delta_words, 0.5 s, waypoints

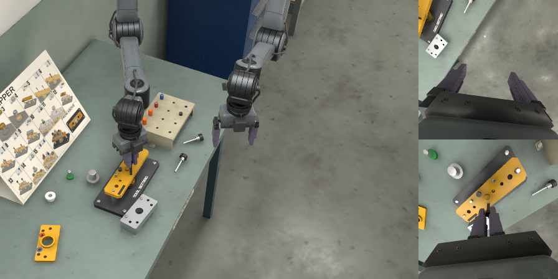R -131 1323 1175, 0 100 0, 78 0 63, 11. L 168 1168 1139, 0 100 0, 99 0 15, 94. Base. Camera 1461, 6 72 70, 100 -8 0

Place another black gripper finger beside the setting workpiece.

R left 1 down 11 away 1 close 11 L right 0 B500500500
